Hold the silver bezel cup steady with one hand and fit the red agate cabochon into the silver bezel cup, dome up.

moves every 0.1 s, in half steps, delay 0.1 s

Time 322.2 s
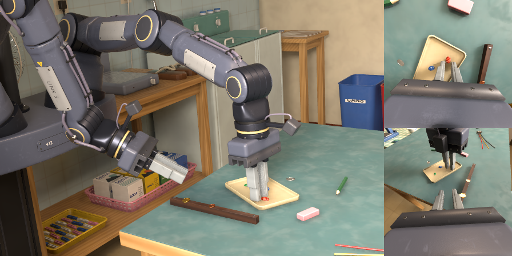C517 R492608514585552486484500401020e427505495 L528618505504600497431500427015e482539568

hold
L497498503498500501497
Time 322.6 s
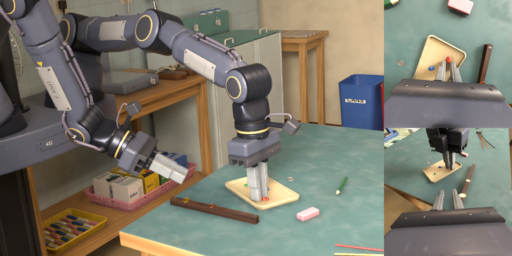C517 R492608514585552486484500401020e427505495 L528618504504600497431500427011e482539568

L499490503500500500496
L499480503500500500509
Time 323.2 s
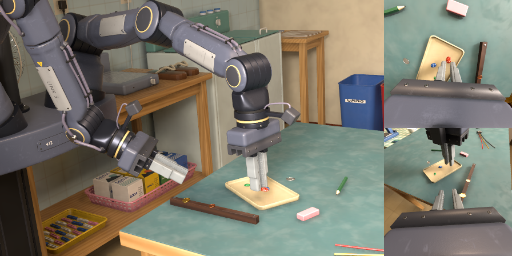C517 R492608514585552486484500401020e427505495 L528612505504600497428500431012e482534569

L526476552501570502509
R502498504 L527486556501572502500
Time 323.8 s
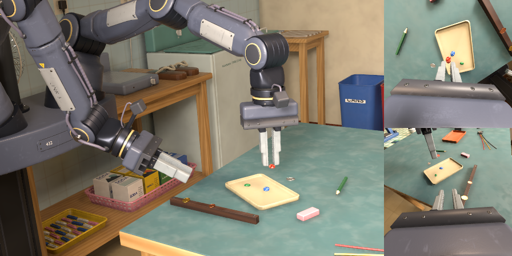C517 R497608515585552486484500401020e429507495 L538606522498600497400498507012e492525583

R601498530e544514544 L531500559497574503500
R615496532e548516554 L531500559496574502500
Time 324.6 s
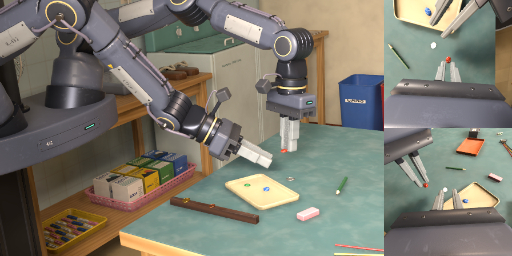C517 R540608527585552486484500401020e445516515 L550608543492600497450498587012e500527597

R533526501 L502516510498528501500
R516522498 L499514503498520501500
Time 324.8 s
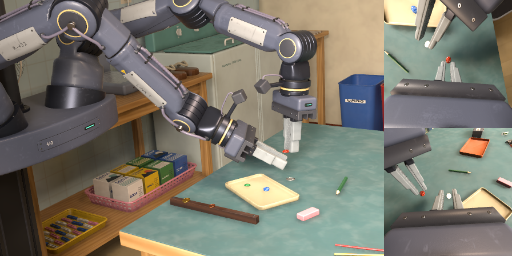C517 R547612528584552486484500401020e449523519 L552610546491600498467499594012e501529599

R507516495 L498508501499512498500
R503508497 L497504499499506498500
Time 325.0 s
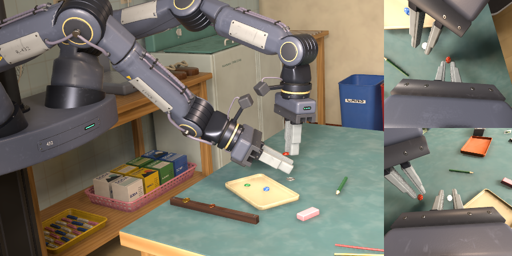C517 R549613528584552486484500401020e450524519 L552612546490599498472500596012e502530599

L496500500500504500500
R498500501
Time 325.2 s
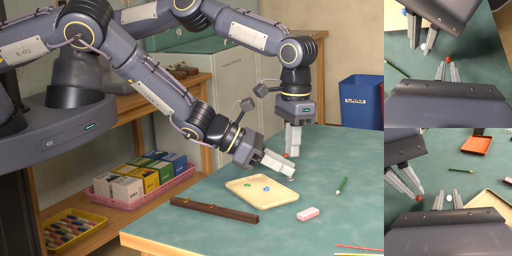C517 R549615528585552486484500401020e450526519 L552612546491600498474500597012e502530599

hold
L498498501
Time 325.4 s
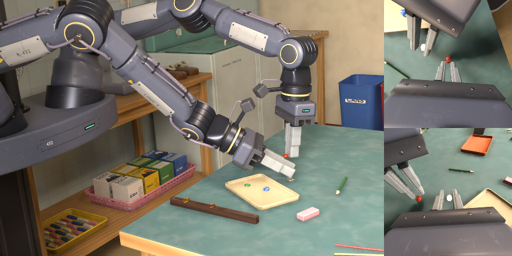C517 R549615528585552486484500401020e450526519 L552613546490600498475500597012e502531598

L498498501
hold
hold
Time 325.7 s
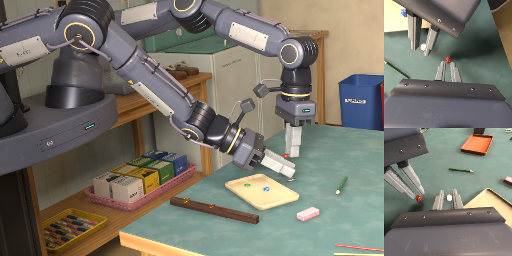C517 R549615528585552486484500401020e450526519 L552613546490600498475500597012e502531598

hold
R497498499 L496498500
R497498497 L495498498
hold
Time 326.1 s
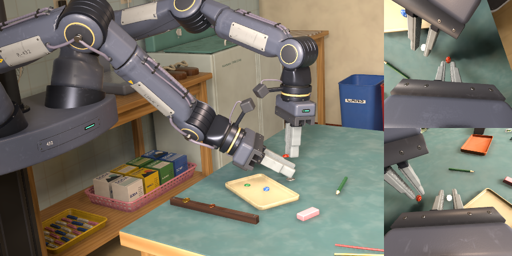C517 R549615528585552486484500401020e450526519 L552613546490600498475500597012e502531598

hold
L498498501
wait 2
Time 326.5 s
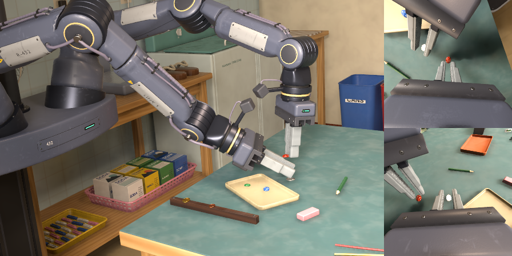C517 R549615528585552486484500401020e450526519 L552612546490600498475500597012e502531598

R497502499
R497508499500498500500
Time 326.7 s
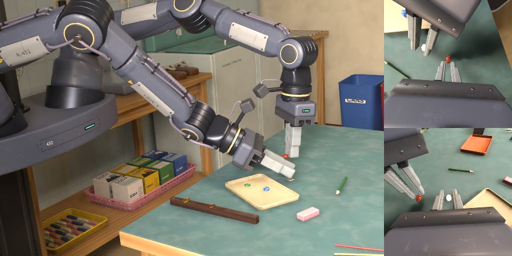C517 R549615527585552486484500401020e450526519 L552612546490600498475500597012e502531598

R497510499e503510503
R498510501e503512501
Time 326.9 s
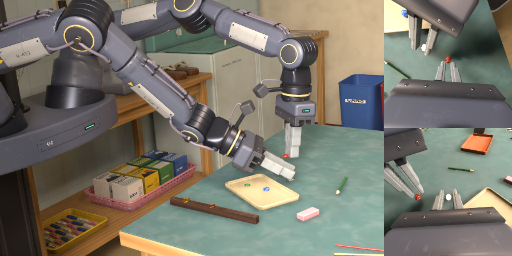C517 R549616527585552487484500401020e450527518 L552613546490600498475500597012e502531598

R499508503e503512501
R497508499e503510501
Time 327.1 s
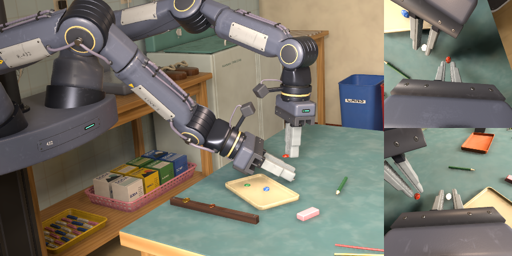C517 R549617528585552487485500401020e450527519 L552613546490600498475500597012e502531598

R498498501e500502500
R497498499
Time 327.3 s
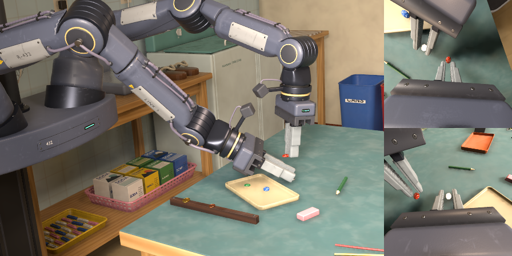C517 R549617528585551487485500401020e450528519 L552612546491600498475500597012e502531598

hold
hold
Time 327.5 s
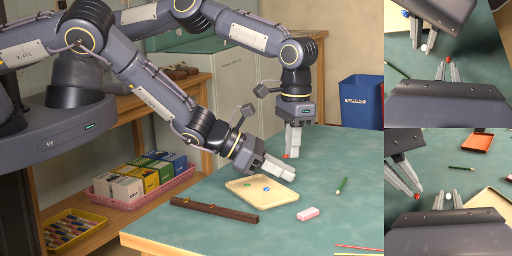C517 R549617527585552487485500401020e450528518 L552613546490600498475500597012e502531598

hold
hold
R498498501500500500497
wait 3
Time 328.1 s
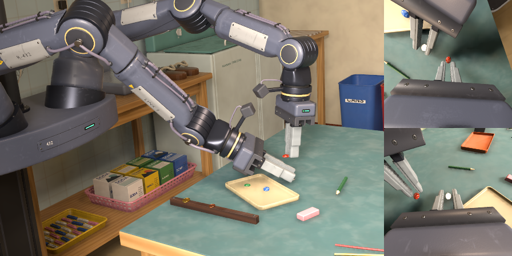C517 R549617527585552487485500401020e450528518 L552613546490600498475500597012e502531598

hold
R497498499500500500497
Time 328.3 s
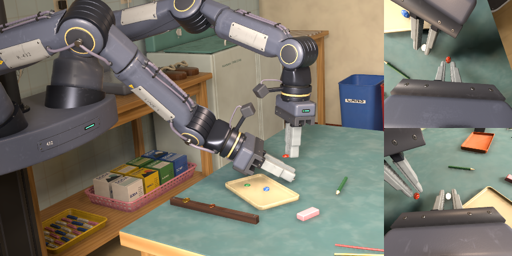C517 R549617527585552487485500401017e450528518 L552613546490600498475500597012e502531598

hold
R497498499500500500497
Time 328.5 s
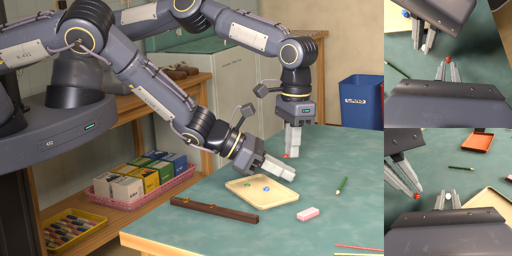C517 R549617527585552487485500401014e450528518 L552613546490600498475500597012e502531598

hold
hold
R498498501500500500496
R498498501500500500509
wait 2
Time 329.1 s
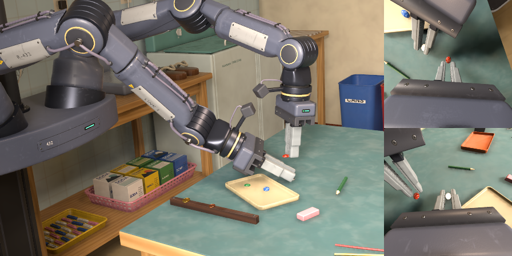C517 R549617527584552487485500401014e450528519 L552613546490600498475500597012e502531598

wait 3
R496496502 L497498499
R494494502499498498500 L497498497
R490492508500490500500 L495498493
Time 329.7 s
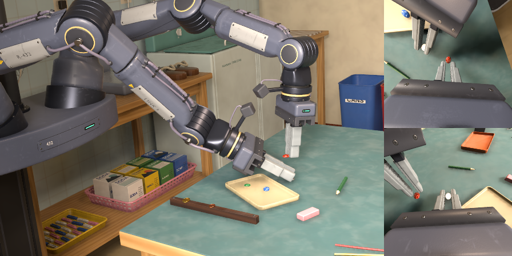C517 R549617528585552487485500401014e450528518 L552613546490600498475500597012e502531598

R488494514501480502500 L496500491
R483498518501470502500 L497500488
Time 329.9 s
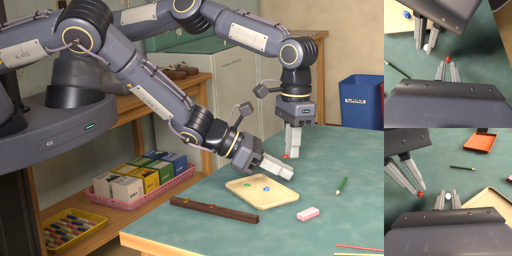C517 R548616529585552493492500400014e449527515 L552613545490600498475500597012e501532597

R481500521500464500500 L497500488500498500500
R479498524502464499500 L495498487
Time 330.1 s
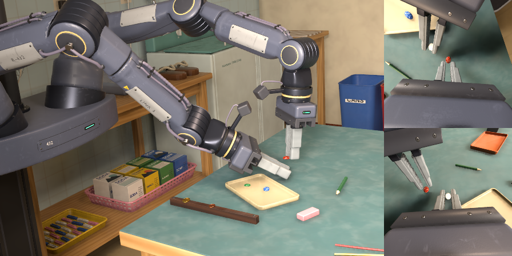C517 R546617531585553504505500400014e446529508 L552613543490600498474500597012e501533595

R478498524501466497500 L495498487
R482500518501472497500 L496498491
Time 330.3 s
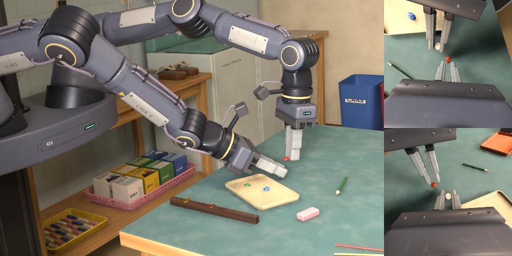C517 R544617534584552515517500401014e443532501 L551613542490600498474500597012e500534594

R486500512501480497500 L497500493
R492500508
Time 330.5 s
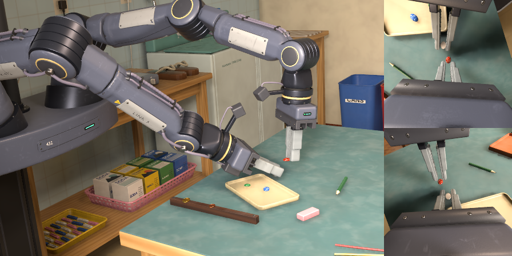C517 R542617535583552521525500403014e440535496 L551613541490600498474500597012e500535593

R495502504500496500500 L497498499
hold
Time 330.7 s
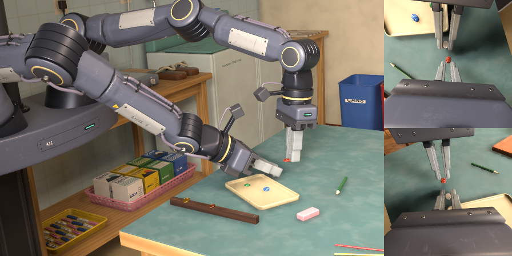C517 R542617536583551522526500403014e440536495 L551613541490600498474500597012e500535593

L496498500
hold
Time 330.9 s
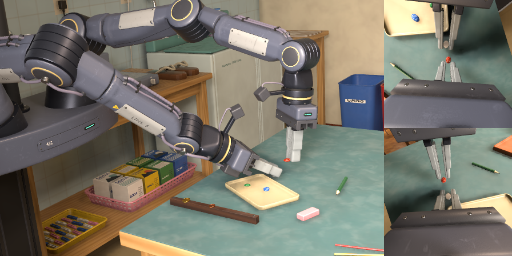C517 R542617536583552523526500404014e440537495 L551613540490600498474500597012e500536593

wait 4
R499500503
hold
hold
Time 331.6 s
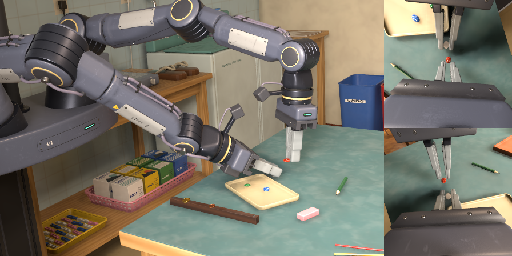C517 R542617536583551523526500404014e440537495 L551613540490600498474500597012e500535593

hold
R498500501 L489504494
L479510485
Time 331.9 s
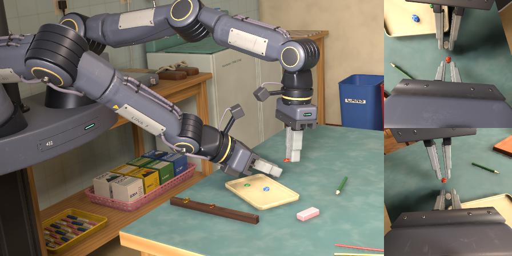C517 R542617536583551523526500404014e440537495 L551613540490600498474500597012e500535592

L473520483
L473526487
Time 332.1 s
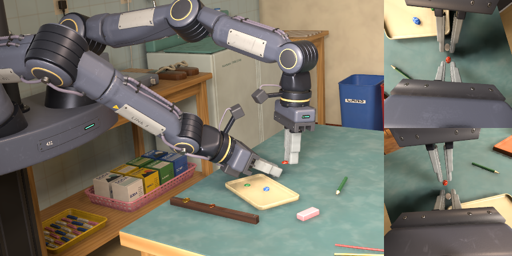C517 R542617536583551523526500404014e440537495 L549614539490600498474500597012e499535592

L480522493
L488510498
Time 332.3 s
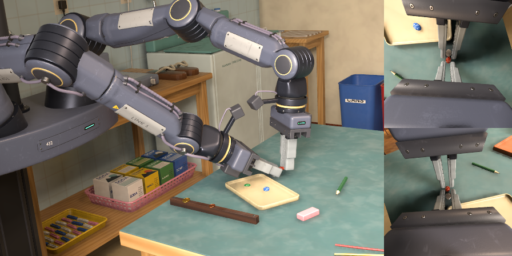C517 R542617536583551523526500404014e440537495 L546618537490600498474499597012e499535592

L494502500
L496500502
